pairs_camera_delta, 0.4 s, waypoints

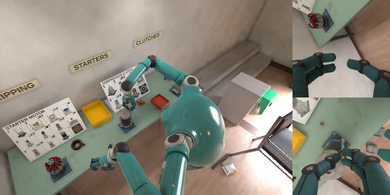R -127 85 1145, 0 68 73, 99 9 -8, 1, tips 0 -9 145, 12 10 146, -12 8 146. L -252 379 802, -60 60 52, 80 41 44, 20, tips 0 19 130, 12 -18 131, -12 -18 131. Base. Camera 1087, 0 -68 -73

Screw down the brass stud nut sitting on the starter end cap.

R: position x=+1 y=-1 z=+1 rotation rx=-0.1 ry=+27.9 rz=+29.4 grip=-1 thumb thumb_x=+0 thumb_y=+14 thumb_z=-6 index index_x=+0 index_y=-10 index_z=-4 middle middle_x=+0 middle_y=-9 middle_z=-4 | L: position x=+0 y=+0 z=+0 rotation rx=+0.4 ry=+0.0 rz=+0.0 thumb thumb_x=+0 thumb_y=+0 thumb_z=+0 index index_x=+0 index_y=-1 index_z=+0 middle middle_x=+0 middle_y=+0 middle_z=+0 | base forward=+0 left=+0 turn_left=+0.0
